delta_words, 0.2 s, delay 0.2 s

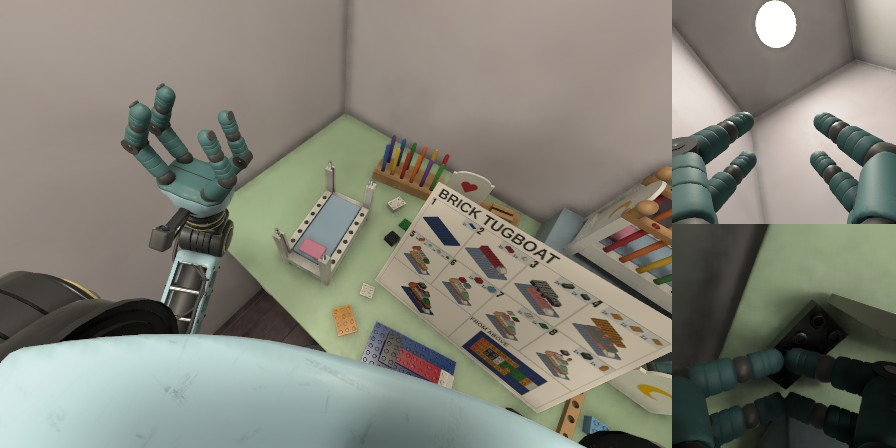R 688 640 -14, 0 100 0, -96 0 27, 0, tips 19 -8 109, 19 8 109, -19 7 108, -19 -6 108. L -149 167 221, 30 -95 7, 93 27 -26, 46, tips 19 31 131, 19 -32 131, -19 -31 131, -19 31 131. Base. Head 14 59. Camera 657, 0 86 51, 100 0 0

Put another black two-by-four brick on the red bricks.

R up 25 near 1 tipaway 0t500505497i500493495m500495496r500505496 L right 0 tipaway 0 open 1t500501499i500500500m500500500r500500500
